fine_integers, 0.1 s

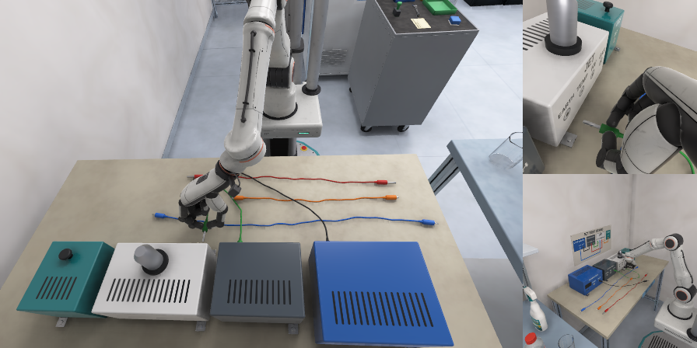R 667 -219 894, 37 -1 -93, 0 -100 1, 0, tips 24 51 154, 26 79 156, 10 64 89, -14 61 80, -32 59 72. Base. Camera 955 -2 1564, -58 -7 -81, -3 100 -6
66740,-21894,89358,30744,-46,5965,0,2403,5136,15362,2607,7944,15642,959,6426,8871,-1422,6066,7959,-3159,5905,7242,0,0,0

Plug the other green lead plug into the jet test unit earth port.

67886,-21864,89523,30745,-37,5820,0,2822,6847,14554,2890,6277,14708,956,6428,8860,-1424,6076,7998,-3042,5911,7311,1,2,1
